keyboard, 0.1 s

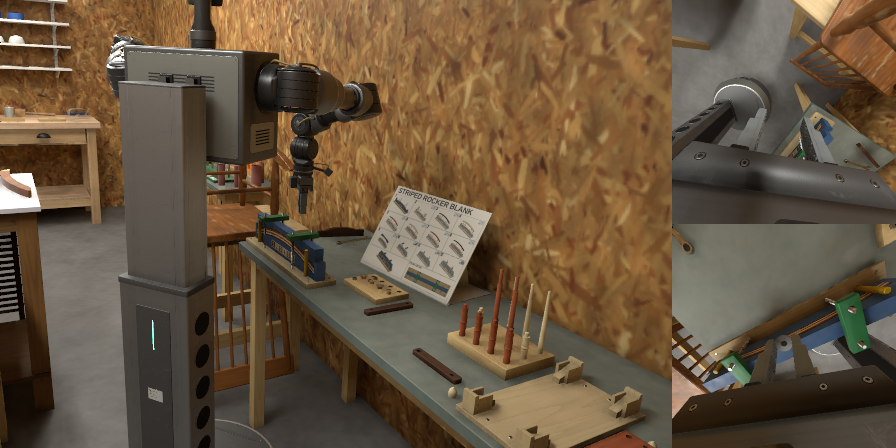R -91 482 1892, 0 100 0, 25 0 -97, 22. L -475 360 2012, 0 100 0, 66 0 75, 48. Base. Camera 667, 1 27 96, 100 -5 0

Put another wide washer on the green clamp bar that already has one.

R> a16 f1 w22 x22
